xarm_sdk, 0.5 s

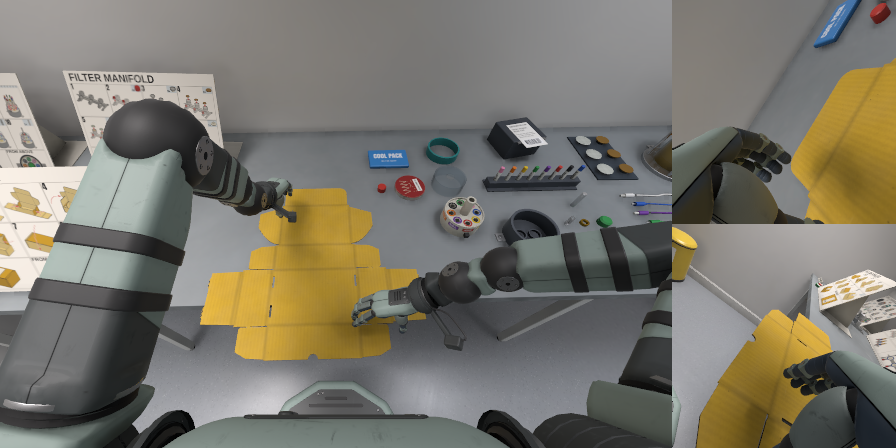R 293 -90 856, -17 14 -97, 15 98 12, 81, tips 12 -11 103, 18 89 104, 3 89 105, -11 90 102. L 615 139 863, 15 -2 -99, -97 21 -15, 57, tips 13 -5 105, 18 -74 105, 4 -74 105, -10 -75 102. Base. Head 0 55. Camera 127 -1 1467, 57 0 -82, 0 -100 0
right.set_servo_cartesian([293.3, -90.5, 856.0, 173.1, -11.1, 172.6])
right.set_gripper_position(850)
right.move_thumb(12.4, -10.6, 102.8)
right.move_index(17.7, 89.0, 104.3)
right.move_middle(3.3, 89.4, 105.4)
right.move_ring(-10.5, 90.3, 102.4)
left.set_servo_cartesian([615.2, 139.5, 863.1, -171.6, 0.9, -102.3])
left.set_gripper_position(597)
left.move_thumb(12.6, -4.6, 104.6)
left.move_index(18.2, -73.7, 105.4)
left.move_middle(3.5, -74.1, 105.2)
left.move_ring(-10.4, -74.6, 102.1)
base.move(0.0, 0.0, 0.0)
head.move(0.0, 55.0)

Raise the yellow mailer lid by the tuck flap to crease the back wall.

right.set_servo_cartesian([248.3, -41.0, 831.8, 168.2, -9.6, 183.1])
right.move_thumb(12.5, -10.8, 102.8)
right.move_index(17.6, 88.2, 104.4)
right.move_middle(3.3, 89.5, 105.4)
left.set_servo_cartesian([685.2, 89.5, 870.6, -166.1, 0.3, -96.8])
left.set_gripper_position(598)
left.move_thumb(12.8, -4.7, 104.5)
left.move_index(17.6, -74.0, 105.5)
left.move_middle(3.5, -74.3, 105.3)
left.move_ring(-10.4, -74.4, 102.1)
head.move(0.0, 54.9)
